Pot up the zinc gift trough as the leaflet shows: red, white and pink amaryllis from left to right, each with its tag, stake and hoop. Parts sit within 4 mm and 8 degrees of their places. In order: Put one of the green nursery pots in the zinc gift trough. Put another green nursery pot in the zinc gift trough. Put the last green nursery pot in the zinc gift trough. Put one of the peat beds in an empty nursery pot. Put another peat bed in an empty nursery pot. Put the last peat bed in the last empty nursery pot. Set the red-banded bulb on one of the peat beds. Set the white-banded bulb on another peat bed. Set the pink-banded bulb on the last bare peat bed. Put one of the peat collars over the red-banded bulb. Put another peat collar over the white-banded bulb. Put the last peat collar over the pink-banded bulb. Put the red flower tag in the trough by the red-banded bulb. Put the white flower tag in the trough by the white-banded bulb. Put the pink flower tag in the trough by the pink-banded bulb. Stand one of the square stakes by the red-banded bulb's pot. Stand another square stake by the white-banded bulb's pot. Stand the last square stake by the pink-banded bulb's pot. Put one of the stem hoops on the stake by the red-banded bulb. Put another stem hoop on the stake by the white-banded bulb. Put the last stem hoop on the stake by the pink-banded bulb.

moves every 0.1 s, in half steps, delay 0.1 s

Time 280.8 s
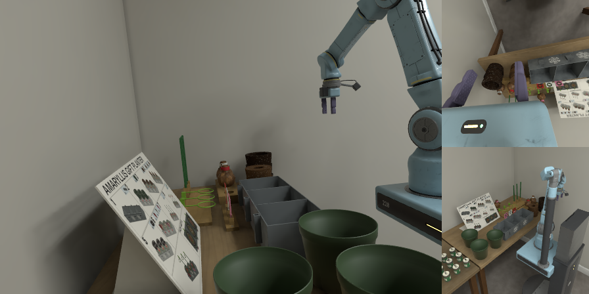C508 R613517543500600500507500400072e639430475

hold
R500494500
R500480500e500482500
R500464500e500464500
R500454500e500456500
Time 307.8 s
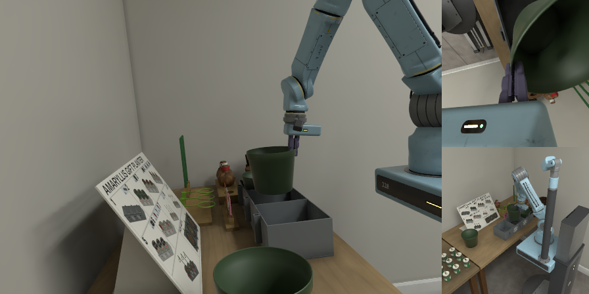C508 R555544474487599499401487491002e592431433

R499564499
R500576500e442542519
R500578500
R500568500
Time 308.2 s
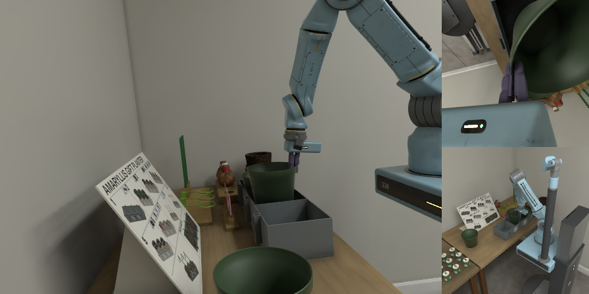C508 R554560474487599498401487491002e580440437

R501552501
R500534500
R500524500500502500511
R500512500
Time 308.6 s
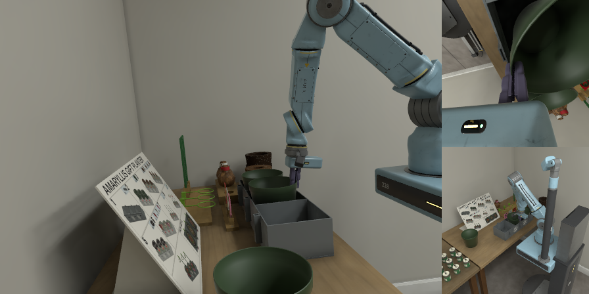C508 R554569474487599499401487491002e574446440

hold
hold
hold
hold
R497492500
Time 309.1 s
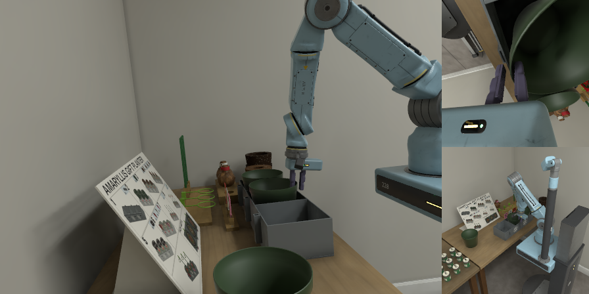C508 R555569474487599499401487492017e574446440

R493480499
R496464496
R501452490500500500507
R497454466
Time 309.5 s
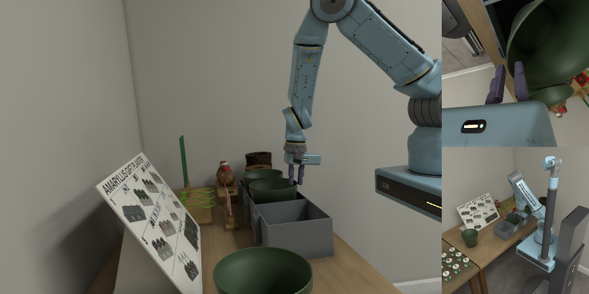C508 R554562473487599499401487492020e579441438

R489464439
R483476417
R479482404
R479488398
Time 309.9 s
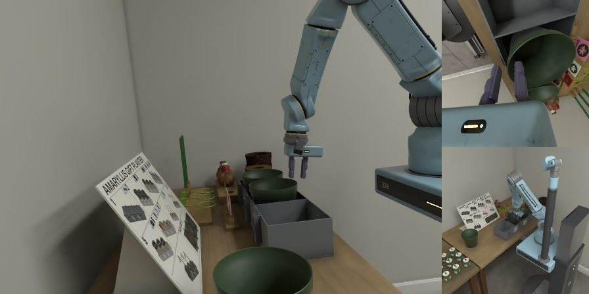C508 R551556456487599499401487492024e587437424

R480492397
R480492400
R479492398e533516420
R479494398
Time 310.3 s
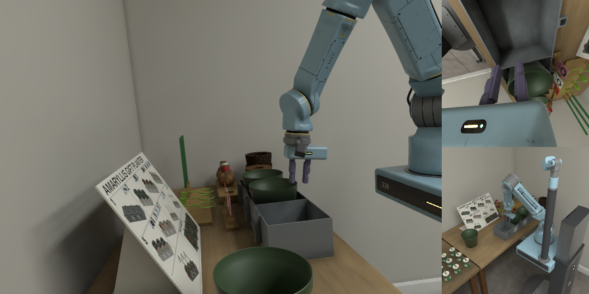C508 R546554433487599499401487492024e594439406

R480494397
R480494397
R479492398
R479494398
